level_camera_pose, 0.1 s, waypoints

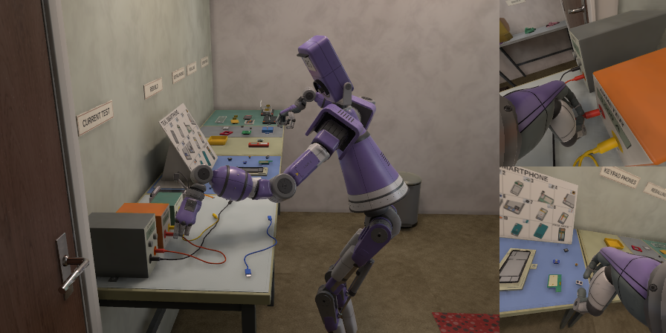R 172 564 2486, -16 95 -25, -85 -1 53, 12, tips 17 28 107, 17 66 108, 6 43 74, -10 40 66. L -258 696 1481, -32 94 12, 7 -10 99, 0, tips 14 -42 106, 19 -55 109, 7 -45 63, -10 -43 56. Base. Camera 1667, -1 29 96, 100 2 0
R543641872484595475415499553012t500500500i500500500m500500500r500500500 L436674620468594512507490599000t500500500i500500500m500500500r500500500 B500500500

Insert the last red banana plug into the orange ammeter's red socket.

R542641872484595475415500553011t500500499 L432674621467594512508490599000t507478483i506523481
